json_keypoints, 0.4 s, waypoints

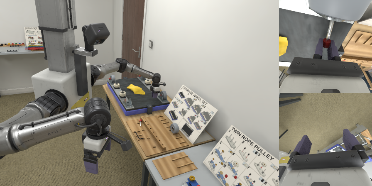R 407 -449 438, 0 0 -100, 0 -100 0, 94. L 437 655 112, 0 0 -100, 60 -80 0, 17. Base. Camera 617 -883 932, -18 87 -46, 97 24 7
{"right": {"points": [406.6, -448.4, 558.3, 406.6, -391.5, 438.2, 406.7, -505.5, 438.3]}, "left": {"points": [436.9, 655.3, 232.2, 447.7, 640.4, 112.2, 425.5, 670.3, 112.2]}, "base": [0.0, 0.0, 0.000]}

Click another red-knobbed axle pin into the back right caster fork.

{"right": {"points": [406.6, -448.6, 558.3, 406.5, -391.7, 438.2, 406.6, -505.7, 438.3]}, "left": {"points": [443.4, 661.0, 232.0, 449.3, 652.9, 111.9, 437.1, 669.3, 112.0]}}
